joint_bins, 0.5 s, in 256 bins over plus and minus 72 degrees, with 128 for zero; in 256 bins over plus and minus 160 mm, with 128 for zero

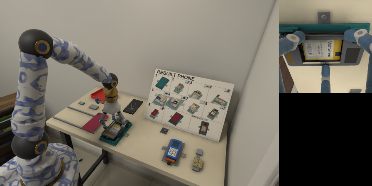R joints 9 14 -19 122 7 44 7, 390 -162 870, 1 0 -100, 77 -64 0, 79, tips 0 -46 146, 40 19 146, -45 27 147. Torso joints 448. Base. Camera -260 -488 1479, 83 24 -51, 28 -96 2

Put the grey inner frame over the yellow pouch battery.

128 130 128 129 127 124 128 116 128 128 128 128 128 128 128 128 128 128 128 128 128
